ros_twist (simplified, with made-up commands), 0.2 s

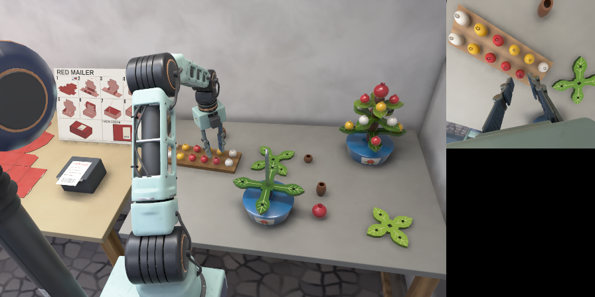R 596 39 89, 1 -1 -100, 64 -77 1, 38. Base. Camera -312 -261 890, 73 22 -64, 20 -97 -10

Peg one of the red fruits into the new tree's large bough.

twist: {linear: {x: 0.002, y: 0.005, z: -0.068}, angular: {x: 0.00, y: 0.00, z: 0.00}}
gripper: {position: 0.038}
cmd_vel: {linear: {x: 0.000, y: 0.000}, angular: {z: 0.00}}
